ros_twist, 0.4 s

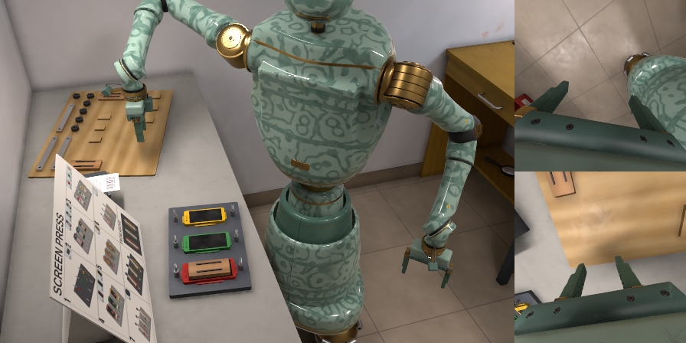R 286 -469 897, 0 0 -100, -83 -55 -1, 53. L 83 406 527, 1 0 -100, 0 -100 0, 110. Base. Camera 1240 458 1744, -69 -38 -61, -48 88 0

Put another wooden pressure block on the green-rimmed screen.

right_twist: {linear: {x: -0.156, y: -0.227, z: -0.007}, angular: {x: 0.00, y: 0.02, z: -0.03}}
right_gripper: {position: 0.053}
left_twist: {linear: {x: 0.000, y: 0.000, z: 0.000}, angular: {x: 0.00, y: 0.00, z: 0.00}}
left_gripper: {position: 0.110}
cmd_vel: {linear: {x: 0.000, y: 0.000}, angular: {z: 0.000}}
